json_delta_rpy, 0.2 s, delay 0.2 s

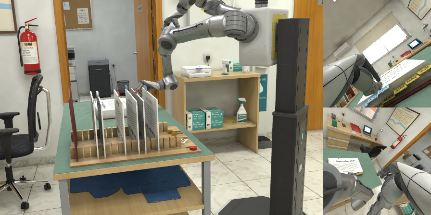R 557 74 1284, 0 0 -100, 100 0 0, 104, tips 9 -10 133, 25 112 135, 7 113 135, -11 113 131. L 729 213 939, 43 57 -70, -42 -56 -71, 0, tips 17 -41 133, 18 -58 133, 7 -47 79, -11 -44 70. Base. Camera -583 1764 1333, 57 -79 -23, -81 -58 -3

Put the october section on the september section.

{"right": {"position": {"x": 0.3, "y": 1.4, "z": -0.2}}, "left": {"position": {"x": -15.7, "y": 40.5, "z": 21.3}, "rotation": {"roll": -4.3, "pitch": 2.5, "yaw": 2.5}, "thumb": {"thumb_x": 0.6, "thumb_y": -5.2, "thumb_z": -1.6}, "index": {"index_x": 0.3, "index_y": 4.5, "index_z": -2.0}, "middle": {"middle_x": 0.8, "middle_y": 0.0, "middle_z": -1.8}, "ring": {"ring_x": 0.0, "ring_y": 0.0, "ring_z": -1.5}}}
